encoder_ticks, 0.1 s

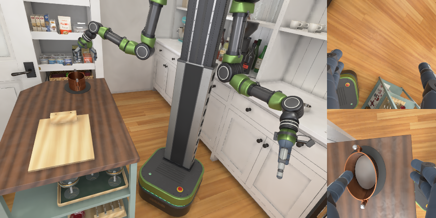R joints 78 4 107 14 -69 132, 173 -712 204, -20 -27 -94, -79 61 0, 100, tips 0 -59 145, 12 58 147, -12 58 147. L joints 58 -1 94 49 -63 97, 408 567 109, 27 20 -94, 96 -18 24, 126, tips 0 75 145, 12 -74 147, -12 -74 147. Torso joints 840. Base. Camera 1120 371 629, -78 -37 -50, -47 87 10
2938,2090,3263,2206,1268,3555,100,0,-59,145,12,58,147,-12,58,147,2703,2031,3115,2603,1330,3150,126,0,75,145,12,-74,147,-12,-74,147,840,0,0,2048

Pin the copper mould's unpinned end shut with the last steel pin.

done
